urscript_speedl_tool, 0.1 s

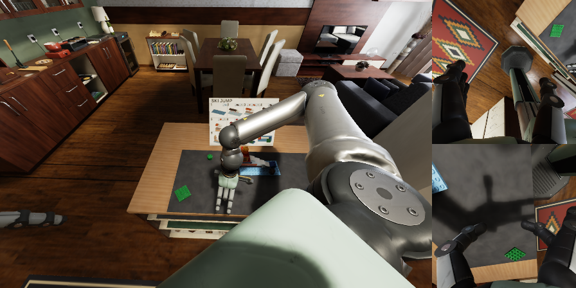R 50 622 288, -1 100 0, -20 0 -98, 57, tips 0 -38 136, 23 102 129, 0 37 137, -23 101 130. L -371 304 36, 0 100 0, 84 0 54, 126, tips 0 76 145, 23 -74 147, 0 -74 147, -23 -74 147. Base. Head -33 48. Camera 722, 0 74 67, 100 0 0

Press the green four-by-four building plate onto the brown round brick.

speedl(in_tool([-0.269, 0.021, 0.029, 0.00, 0.02, -0.98]), a=5) # right
rq_move(140) # right
set_thumb([0.000, 0.000, 0.000]) # right
set_index([0.000, 0.000, 0.000]) # right
set_middle([0.000, 0.000, 0.000]) # right
set_ring([0.000, 0.000, 0.000]) # right
speedl(in_tool([-0.002, -0.003, 0.000, 0.00, 0.00, 0.00]), a=5) # left
rq_move(0) # left
set_thumb([0.000, 0.000, 0.000]) # left
set_index([0.000, 0.000, 0.000]) # left
set_middle([0.000, 0.000, 0.000]) # left
set_ring([0.000, 0.000, 0.000]) # left
set_base([0.000, 0.000, 0.00])
set_head([0.00, 0.00])
